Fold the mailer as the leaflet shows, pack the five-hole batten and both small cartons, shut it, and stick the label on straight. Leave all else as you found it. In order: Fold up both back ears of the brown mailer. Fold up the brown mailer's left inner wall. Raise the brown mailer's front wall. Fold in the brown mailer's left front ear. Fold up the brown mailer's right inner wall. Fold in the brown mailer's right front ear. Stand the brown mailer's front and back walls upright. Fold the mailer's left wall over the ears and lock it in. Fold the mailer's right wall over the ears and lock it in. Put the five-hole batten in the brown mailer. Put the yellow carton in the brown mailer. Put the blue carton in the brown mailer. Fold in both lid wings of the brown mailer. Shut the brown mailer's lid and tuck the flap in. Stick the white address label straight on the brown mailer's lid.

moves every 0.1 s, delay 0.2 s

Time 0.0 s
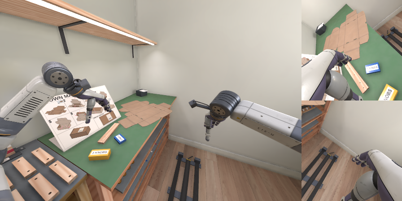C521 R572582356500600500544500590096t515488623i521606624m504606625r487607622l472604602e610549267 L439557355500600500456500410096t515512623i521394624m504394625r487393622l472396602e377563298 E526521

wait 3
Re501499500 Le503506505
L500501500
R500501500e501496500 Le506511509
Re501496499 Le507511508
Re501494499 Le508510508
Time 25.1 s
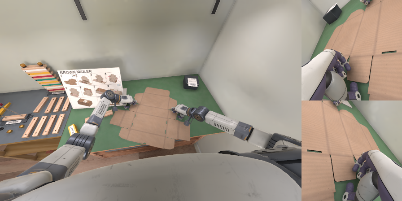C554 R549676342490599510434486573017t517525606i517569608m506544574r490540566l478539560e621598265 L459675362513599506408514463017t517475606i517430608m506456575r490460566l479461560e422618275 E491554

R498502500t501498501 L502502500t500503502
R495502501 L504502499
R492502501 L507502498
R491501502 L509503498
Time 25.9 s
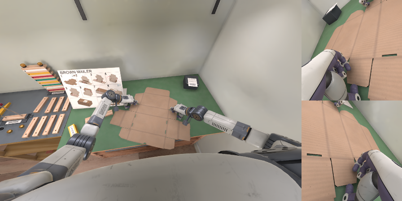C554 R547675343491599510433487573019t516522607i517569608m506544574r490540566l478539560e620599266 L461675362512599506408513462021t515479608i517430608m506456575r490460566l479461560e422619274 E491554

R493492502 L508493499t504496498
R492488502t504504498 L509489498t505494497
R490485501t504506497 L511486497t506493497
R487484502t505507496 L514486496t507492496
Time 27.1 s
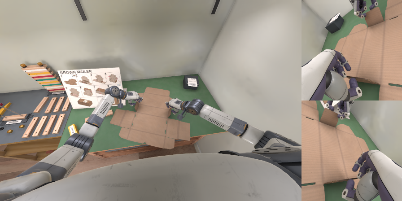C554 R535661345490599510433486573011t521531601i517569608m506544574r490540566l478539560e617601269 L473661359512599505408514463010t521468601i517430608m506456575r490460566l479461560e420618274 E491554

R478507505t499496504 L523507494t498506505
R479511504t498494505 L521512495t498507505
R481515504t498494505 L519515496t497506504
R483516504t497495503 L518517496
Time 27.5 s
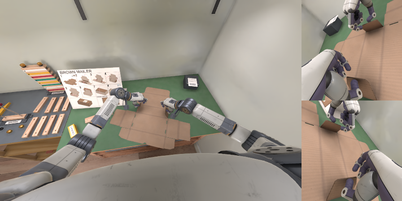C554 R526663347490599510434486573012t521530604i517569608m506544574r490540566l478539560e610608271 L482663357513599505408514463015t521473605i517430608m506456575r490460566l479461560e422619273 E491554

R487517504t497496502 L514518497t498502501
R491517502 L509517498t498501500
R495516501t498498500 L504516499
R498514500t499499500 L502513500t499499499
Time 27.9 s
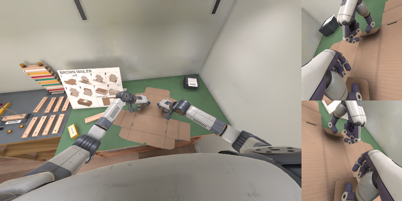C554 R520669348490599510434486573018t518523608i517569608m506544574r490540566l478539560e604613272 L488669355513599505408514463020t518478608i517430608m506456575r490460566l479461560e427621272 E491554

R500509500t499500500 L501509500
R501504500 L500504500
R502499500500498499500t500501500 L498499500500502501500t500499500
R504492500499496499500 L497492500499504501500t500499500
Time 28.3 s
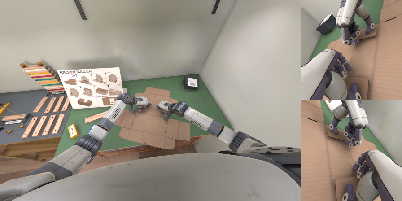C554 R519673348490599510434486573018t516523607i517569608m506544574r490540566l478539560e601615272 L489673356513599505408514463019t516477607i517430608m506456575r490460566l479461560e429621272 E491554

R507484499498493498500 L493484501499507502500
R511480496497490497500 L489479501499509503500t500499500
R515481494497488496500 L483480502499511505500
R519485493497487496500 L479486502498511505500t501499500
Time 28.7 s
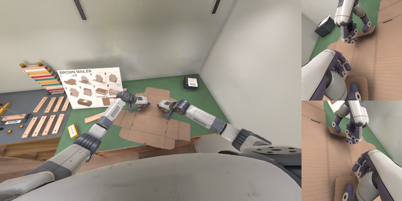C554 R521669347492599508429489569017t516524607i517569608m506544574r490540566l478539560e604612274 L487669355511599504406512468018t516476607i517430608m506456575r490460566l479461560e427620273 E491554

R521491493497486496500 L477492503498507505500t501500500
R522498493496486496500t501501499 L477498503498501505500
R519502495497488497500 L480502503499497505500
R514503496498492497500 L485503502499496504500
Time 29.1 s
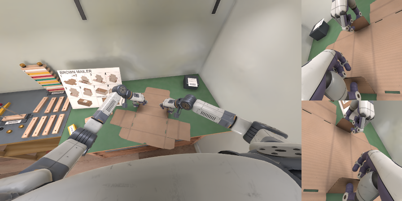C554 R529664345497600503417495555017t516524607i517569608m506544574r490540566l478539560e612602278 L479664356505600501402505480017t517475607i517430608m506456575r490460566l479461560e423616278 E491554

R508502498499495498500 L491504501499496502500
L496502501
hold
hold
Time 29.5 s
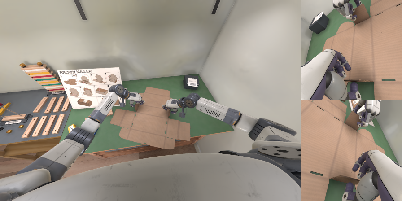C554 R534665343500600500411500547016t517525606i517569608m506544574r490540566l478539560e615597280 L473665357500600500403500475018t517475607i517430608m506456575r490460566l479461560e420615278 E491554

hold
Rt500504500i500495500 Lt500495500i500505500
hold
Rt500504500i501495500 Li500505500
Ri501495500 Lt500503500i501505500
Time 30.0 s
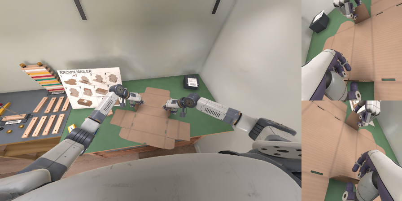C554 R534665343500600500411500546013t517527606i517567608m506543574r490540566l478539560e615597280 L473665357500600500403500474014t517473607i517433608m506456575r490460566l479461560e420615278 E491554

Rt500502500i501495500 Li501505500
Rt500502500i500495500 Li501505500
Rt500503500i500495500 Li500505500
Rt500498500i500495500 Li500505500
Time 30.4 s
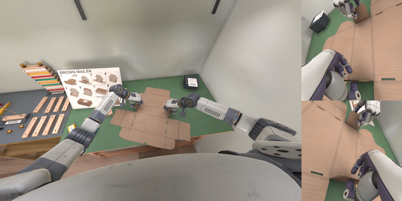C554 R534665343500600500411500546007t517530606i518561608m506543574r490540566l478539560e615597280 L473665357500600500403500474013t517475607i518439608m506456575r490460566l479461560e420615278 E491554

Ri501495500 Li500505500
R500501500t500498500i501495500 Li501505500
Rt500501500i500499499 Li501505500
Rt500504499i500498498m500500499r500500499l501500499 Lt500497499i500502499m500500499r500500499
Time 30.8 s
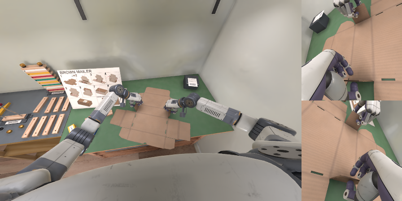C554 R534665343500600500411500546005t517529606i519555608m506543574r490540566l478539560e615597280 L473665357500600500403500474010t517475607i519444608m506456575r490460566l479461560e420615278 E491554

Rt500504500i500497500m500501500r500500499l501500500 Lt500494498i500503497m500500497r500500498l500500498
Rt500501500i500500501m500500501 Lt500495500i500502500m500501500r500499500l501500500
Rt500502499i500499499m500500499 Lt501500500i500501500m500500501r500500501
Rt501504498i501497497m500500497r500500497l500500497 Lt500498499i500502500m500501499r500500499l500500499
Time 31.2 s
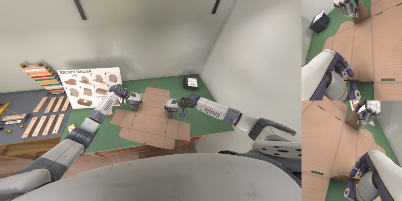C554 R534665343500600500411500546001t517532606i519552608m506544574r490540566l479539559e615597280 L473665357500600500403500474005t517472606i519448606m506456573r490460565l478461559e420615278 E491554

Rt501506497i501495496 Lt501495497i501504497m500500497r500500497l500500497
Ri501496498m500500497r500500497 Li501505497m500500497
Rt501506497i501496499m500500497r500500497l501501498 Lm500500497r500500497l501499497
Rl501501498 L501500500500500500500t501496497m500500497r500500497
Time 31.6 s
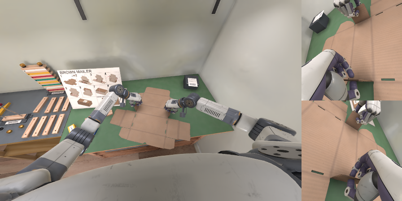C554 R534665343500600500411500546000t518534606i520550605m506545573r490540563l479539557e615597280 L473665357500600500403500475002t517470607i520451606m506455573r490460564l479461557e420615278 E491554

Rm500500497r500500497l500501498 Lm500500497l501499498
Rm500500497r500500497l500500498 Lm500500497r500500497l500500498
Rm500500497l500500498 L501501501m500500497l500500498
Rm500500497r500501498l500501498 Lm500500497r500499497l500500498
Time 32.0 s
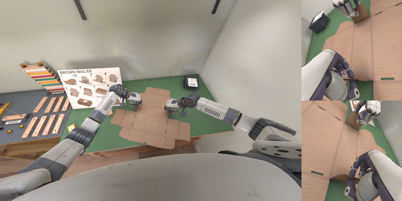C554 R534665343500600500411500546000t518534606i521549606m506547571r490540560l479541554e615597280 L473665357500600500403500475002t517469607i520452605m506454570r490460561l479460554e420615278 E491554

R501501501m500500497r500501498l500501498 Lm500500497l500499498
Rm500500497 Lm500500497
Rr499501499 L500501501r499499499
R501501501
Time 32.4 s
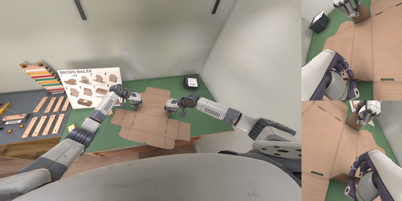C554 R534665343500600500411500546000t518535606i521550606m506547567r490541557l478541552e615597280 L473665357500600500403500475001t517469606i520452605m506453566r490459557l479459552e421615279 E491554

R502501503500498500500m500499498r500502499 L501500499500499500500t501498498m500501498r500499499l500499499
R504501507499495500500 L501500496500498500500
R504501512499490500500 L501501490500496500500
R503501516500486500500i500495498m500499498 L500501485500494500500t501494498i501506498m500501499r499499499
R500501518500483500500 L498501481500493500500t501496499i501504499
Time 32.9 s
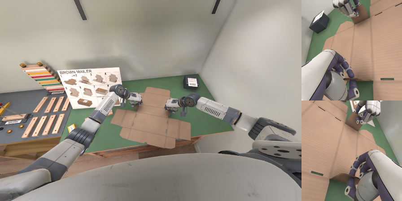C554 R535665345500600500410500543000t518535606i521550606m506546564r490543556l478541551e614597282 L474665356500600500404500473001t517469606i520451605m506454564r490458556l478458551e420616277 E491554

R496501518500482500500t501506498i500493497 L496500479500493500500t501496498i501505498
R494500516500484500500 L495501480500493500500t501496497i501506496
R495500512500488500500 L496501485500495500500i500507495
R498500507500493500500 L498501491500497500500t501498498i501506497
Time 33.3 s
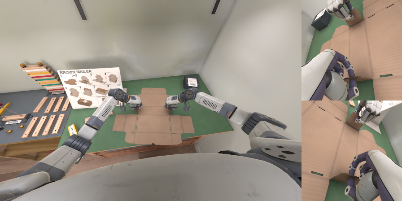C554 R535665351500600500403500524000t518535606i521550607m506545562r490543556l478541551e610597288 L473665350500600500406500466000t517467607i521451606m507455563r490457556l478458551e416619270 E491554

L499501496t501497498i501507496
Lt501500499i501505497
Lt501499498
Lt500498498i500506496
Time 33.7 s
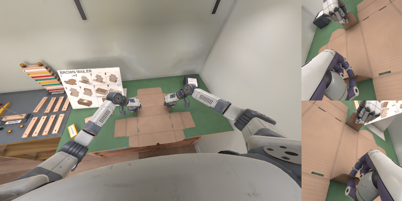C554 R534665354499600500401500512000t517535606i519550608m506545562r490543556l478541551e606598291 L472665346500600501408501461000t517466607i520451607m507455563r489457556l478458551e414621265 E491554

Lt500500499i499504498
Rt502507497i502492494 Li499503498m500500501r500500501l500501501
Lm500500502r500500502l501501502
hold
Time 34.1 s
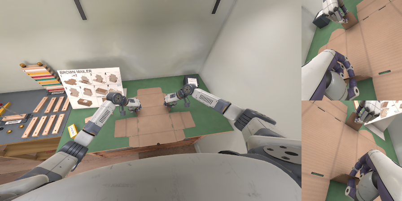C554 R534665354500600500401500513000t517535606i519550608m506545562r490543556l478541551e606598291 L472665345500600500408500461000t517467607i520452606m507455563r489457556l478458551e414621265 E491554

Lm500500502r500501501
Rt501505498i501495496 Li500502499m500500501
Rt500501499i500499499 Lt500499500i500501500m500500499r500500499l500500499
Rt500498500i500501500 Lt500502500i500499500
Rt500496500i499503501 Lt500504500i500497500
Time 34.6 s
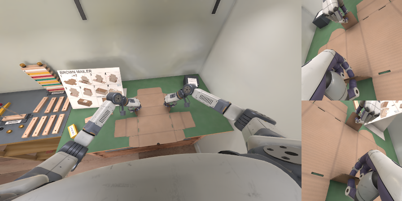C554 R534665354500600500401500513000t517535606i519550607m506545562r490543556l478541551e606598291 L472665345500600500408500461000t517468606i520452606m507455565r490458558l479459552e414621265 E491554

Rt500493500i499509500m500500501r500500501l500500501 Lt500507500i499491500m500500501r500500501l500500501
R499500500t500488501i498519500m500499505r500498504l500500503 Lt499511501i497480501m500499503r500502503l500500503
R499500500t500492501m500499508r500499503l500499503 Lt500506500m500500506r500502506l500501503
Rt501497500i499509500m500500506r500498506l501498505 Lt500500499m500500506r500501505l501503504
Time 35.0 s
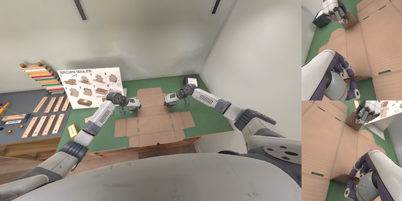C554 R534665354500600500401500513004t517531606i519554608m506545562r490543556l478541551e606598291 L472665345500600500408500461006t517472607i520448606m507455564r490458557l478459552e414621265 E491554

Rm500500506l500499503 Lm500501505r500500504l501502503
Rt500501499m500499505r499500504l500500503 Lt500498500m500501504l501501504
Rr500500502l500500502 Lr500500502
Rr500500502 Lm500500502r500500502
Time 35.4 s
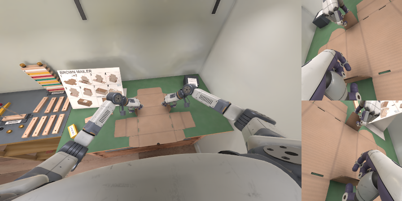C554 R534665354500600500401500513018t517524607i517569608m506544570r491540562l478540556e606598291 L472665345500600500408500461019t517476606i517431607m507455571r490460563l478461557e414621265 E491554

R500498500r500500502 L500498500
R500491500l500500501 L500490500
R499482499r500500501 L499481499
R497475494501502501500 L496474494500499499500
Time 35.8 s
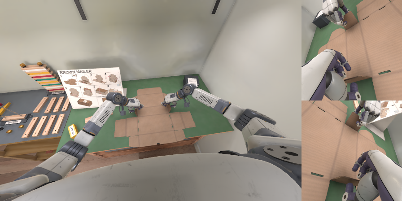C554 R533665354500600500401500513017t517524606i517569608m506543574r490541565l478540558e606598291 L472665345500600500408500461018t517476607i517430607m507456574r490460566l479461559e414621265 E491554

R493475487501506503500l501499501 L491475486500497498500
R488483477502512505500 L485482475502495497500
R482491470502516507500 L480490467503494496500
R479497465503517509500 L478496462503493495500
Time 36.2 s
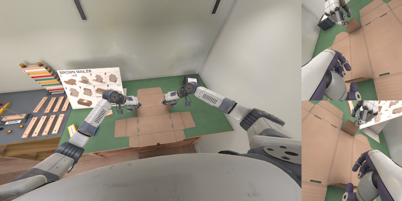C554 R532656351497600501402497518017t517524606i517569608m506543574r490540566l479539560e610595290 L470655342502600501409502459018t517476607i517430607m507456574r490460566l479461559e411620264 E491554

R479500466503517509500 L476499462502493494500
R480503467503517509500 L475502464502493494500
R483508472502514508500 L471508469502494495500
R488516481501510505500 L466517477
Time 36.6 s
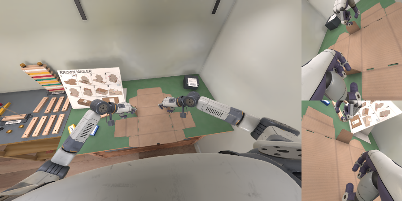C554 R524655339487599507409486539017t517524606i517569608m506543574r490540566l479539560e616596280 L461654328508599505413510451018t517476607i517430607m507456574r490460566l479461559e401622247 E491554

R494525491501505502500 L461525485500498499500
R498531498500502501500 L458531492e488492479
R500532500 L460531495
R500525500500500500500 L468526496
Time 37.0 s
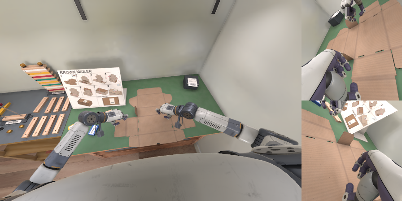C554 R519661332482598511416479549017t517524606i517569608m506543574r490540566l479539560e615602271 L448660320512599508416514447018t517476607i517430607m507456574r490460566l479461559e393618231 E491554

R500516500 L479517497
R500508500 L489508498
hold
hold
